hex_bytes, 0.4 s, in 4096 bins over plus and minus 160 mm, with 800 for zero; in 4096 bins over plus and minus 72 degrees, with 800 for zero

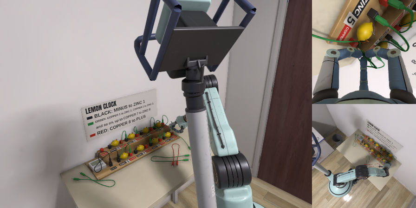R 96 624 1207, -60 66 45, -54 -75 38, 9, tips 0 -13 132, 12 5 132, -10 5 132. Base. Camera 697, -1 34 94, 100 4 0

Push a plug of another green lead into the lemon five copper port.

800800800800800800FFF800800800800800800800800800800800800
